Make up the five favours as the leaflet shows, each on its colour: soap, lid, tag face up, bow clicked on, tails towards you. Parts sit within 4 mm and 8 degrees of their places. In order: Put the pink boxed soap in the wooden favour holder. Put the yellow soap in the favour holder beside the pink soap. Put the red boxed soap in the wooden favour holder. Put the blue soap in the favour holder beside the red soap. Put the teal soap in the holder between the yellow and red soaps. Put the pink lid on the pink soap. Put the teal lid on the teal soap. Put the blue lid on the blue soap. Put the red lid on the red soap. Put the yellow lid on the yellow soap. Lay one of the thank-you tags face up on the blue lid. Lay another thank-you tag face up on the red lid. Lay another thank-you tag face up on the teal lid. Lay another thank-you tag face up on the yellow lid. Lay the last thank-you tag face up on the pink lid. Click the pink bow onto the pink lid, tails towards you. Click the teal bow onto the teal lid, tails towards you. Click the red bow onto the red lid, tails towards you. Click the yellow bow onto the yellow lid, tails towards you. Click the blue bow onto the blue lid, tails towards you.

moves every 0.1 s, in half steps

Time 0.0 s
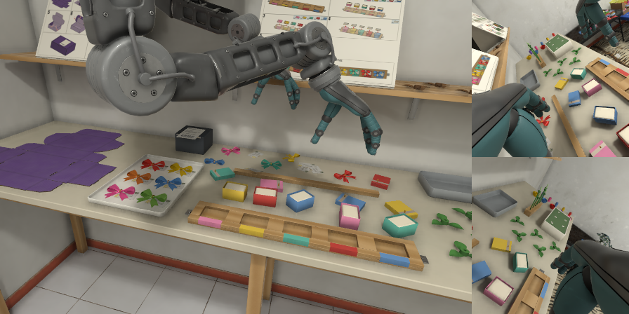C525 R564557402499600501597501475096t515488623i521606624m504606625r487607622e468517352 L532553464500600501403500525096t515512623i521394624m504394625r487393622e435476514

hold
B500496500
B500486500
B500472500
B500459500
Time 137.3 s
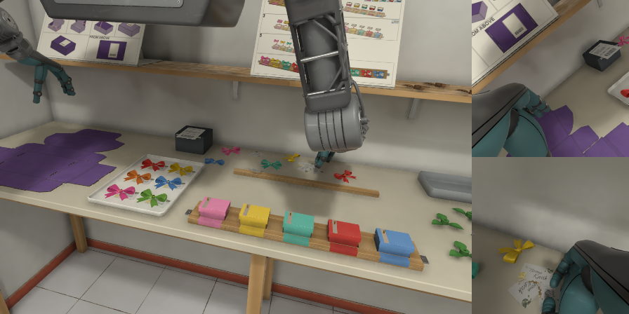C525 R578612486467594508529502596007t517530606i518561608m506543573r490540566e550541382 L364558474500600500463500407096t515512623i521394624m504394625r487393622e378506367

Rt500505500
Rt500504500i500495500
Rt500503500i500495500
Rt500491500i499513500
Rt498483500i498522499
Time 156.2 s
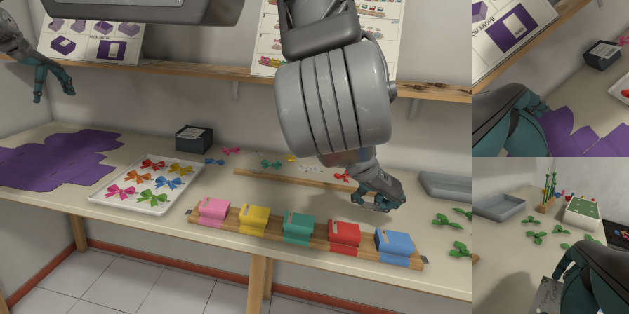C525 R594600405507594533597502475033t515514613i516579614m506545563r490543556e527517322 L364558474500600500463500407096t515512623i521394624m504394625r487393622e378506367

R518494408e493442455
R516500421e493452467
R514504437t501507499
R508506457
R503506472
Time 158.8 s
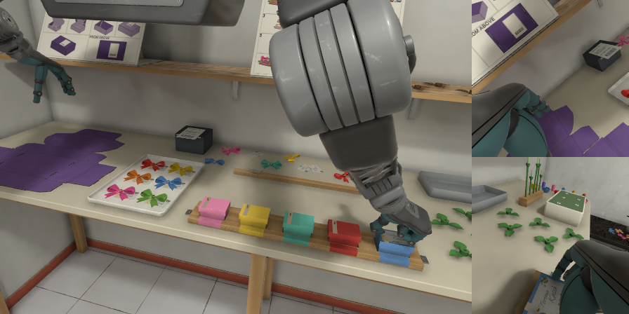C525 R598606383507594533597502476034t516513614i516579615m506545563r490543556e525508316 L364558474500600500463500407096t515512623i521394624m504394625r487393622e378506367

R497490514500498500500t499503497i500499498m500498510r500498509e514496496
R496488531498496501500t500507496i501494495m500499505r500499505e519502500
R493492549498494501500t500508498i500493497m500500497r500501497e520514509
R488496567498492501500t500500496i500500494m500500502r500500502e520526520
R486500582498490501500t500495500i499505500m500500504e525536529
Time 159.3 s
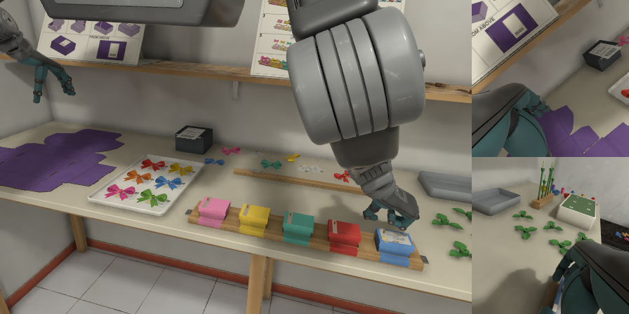C525 R596604395504595532598502481025t515519610i516575610m506543571r490540563e529510317 L364558474500600500463500407096t515512623i521394624m504394625r487393622e378506367

R484500595497490499500t500498500i500502500m500500503r500500503e528544537
R484502602497490499500t500497501i500502500m500501502r500500502e531548545
R483502603497488502500t500502499i501497497m500500499r500500499
R484502602497488502500t500504499i501495497m500500497r500500497
R484502602497488499500t501501496i500500498m500500501r500500501
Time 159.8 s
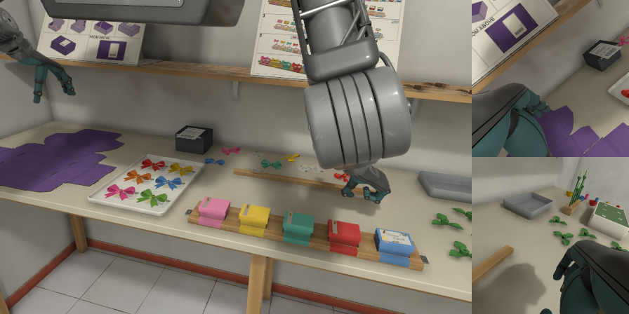C525 R592604422501596529600502491026t515518610i516574608m506543572r490541564e536523329 L364558474500600500464500407096t515512623i521394624m504394625r487393622e378506367

R481504604497488499500t501501497i500499499m500500501r500500501e525548565
R482506602496488500500t501498498i500503500m500500503r500500503e525544569
R484508602496488500500t500499499r500500501e521542574
R483512603498488501500e517540579
R482514602498490501500e512536582
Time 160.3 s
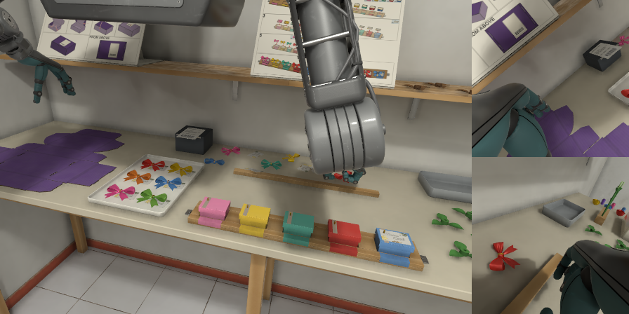C525 R587607450498596527600502502028t516517607i516577608m506543575r490540566e542535349 L364558474500600500464500407096t515512623i521394624m504394625r487393622e378506367

R483516601497490499500e509532585
R483518601497488499500e508528587
R483520601497488499500e506522588
R484518595497490499500
R486518587498490501500
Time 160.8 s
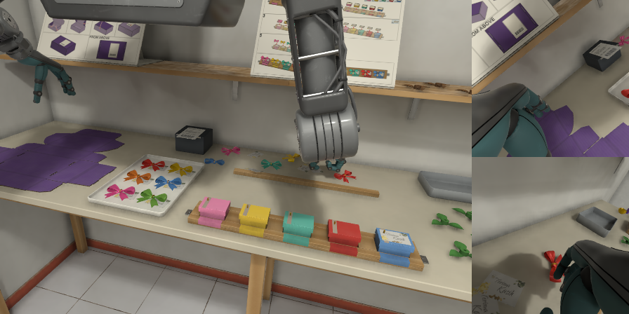C525 R582612476496597523599502511028t516517607i516577608m506543575r490540566e544542373 L364558474500600500463500407096t515512623i521394624m504394625r487393622e378506367

R487516572498492501500
R490512559498494501500
R492510540499494498500
R496506527
R498504511500498500500
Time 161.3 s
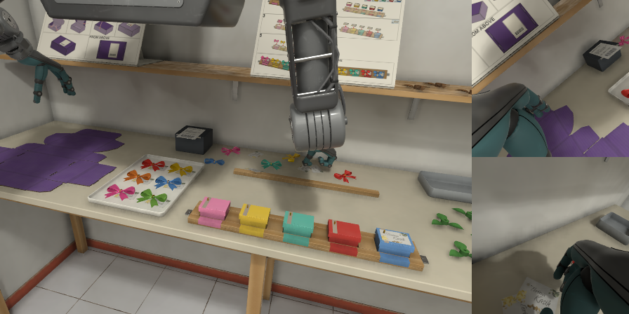C525 R580615488495597522599502516028t516517607i516577608m506543575r490540566e543543386 L364558474500600500464500407096t515512623i521394624m504394625r487393622e378506367

R500500504
hold
hold
R502506492
R502512485
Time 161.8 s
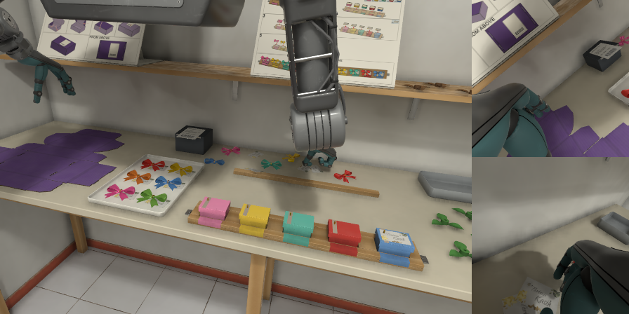C525 R580616487494597522599502517028t516517607i516577608m506543575r490540566e543543386 L364558474500600500463500407096t515512623i521394624m504394625r487393622e378506367

R502520485
R500524493
R500522500
R500516500
R500508500
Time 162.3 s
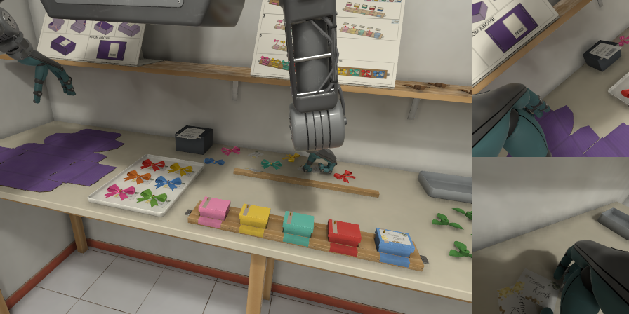C525 R581620486494597522599502517028t516517606i517576607m506543575r490540566e543543386 L364558474500600500463500407096t515512623i521394624m504394625r487393622e378506367

R499508498
Re518496503
Ri499501500e539490501
Re549486502
Re550484504
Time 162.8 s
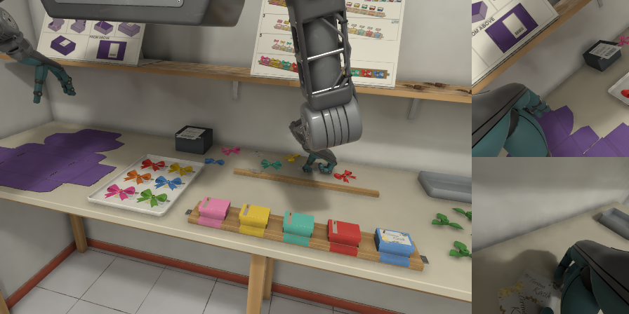C525 R581620486494597522599502517028t516517606i516577607m506543575r490540566e549541386 L364558474500600500463500407096t515512623i521394624m504394625r487393622e378506367

Re552482507
Rt500499501i499500501e550480508
R501508497t501505500i500496501e542482511
Re521490508
Ri501495500
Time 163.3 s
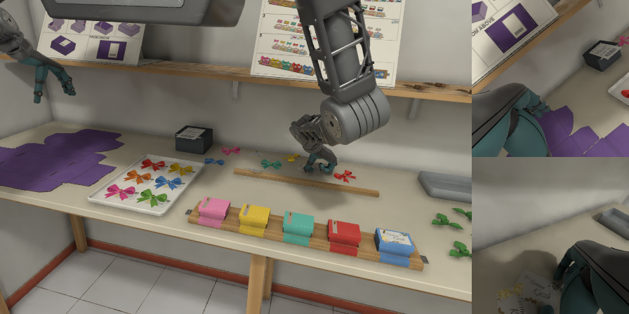C525 R581620486494597522599502517024t517520606i516574607m506543575r490540566e560536387 L365558474500600500463500407096t515512623i521394624m504394625r487393622e378506367

Ri500495500
hold
Rt499497500i500499500
Rt499501500i500497500m500500498r500500498
Rt500504499i501495499m500500497r500500497
Rt500505499i501494498
